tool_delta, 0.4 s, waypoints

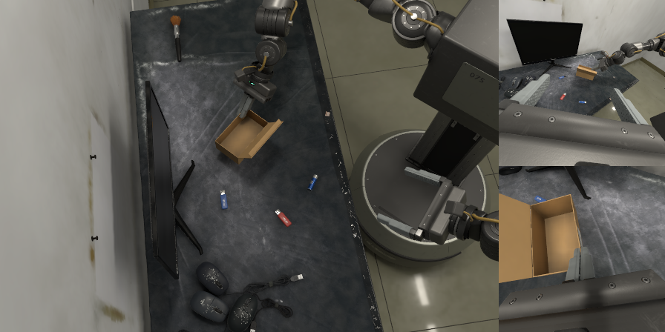R -59 1355 739, -41 77 -50, -78 -1 63, 0. L 276 1031 364, -77 37 52, 55 -2 83, 110. Camera 1445, -3 92 39, 100 3 0

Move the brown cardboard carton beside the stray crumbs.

R537403528534500460499 L411461539481483513500
